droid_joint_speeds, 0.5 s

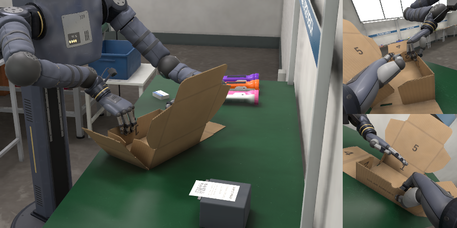R joints 80 35 -120 134 9 -80 120, 413 -63 817, 17 19 -97, 98 3 18, 0, tips 14 38 124, 17 50 125, 4 50 123, -12 49 122, -27 50 109. L joints 38 21 -35 68 103 -83 -57, 497 44 806, -39 -47 -79, -18 88 -44, 48, tips 49 -85 64, 27 -143 97, 4 -153 102, -17 -145 97, -39 -125 83. Torso joints 649. Base. Camera 1456 -1183 1478, -57 73 -37, 79 61 -1

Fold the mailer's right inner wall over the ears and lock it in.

[0.00, 0.00, 0.00, 0.00, 0.00, 0.00, 0.00, 1.00, 0.000, 0.000, 0.000, 0.000, 0.000, 0.000, 0.000, 0.000, 0.000, 0.000, 0.000, 0.000, 0.000, 0.000, 0.000, -0.17, 0.10, -0.04, 0.26, 0.02, 0.10, 0.07, 0.49, 0.000, 0.000, 0.000, 0.000, 0.000, 0.000, 0.000, 0.000, 0.000, 0.000, 0.000, 0.000, 0.000, 0.000, 0.000, -0.001, 0.000, 0.000, 0.000]
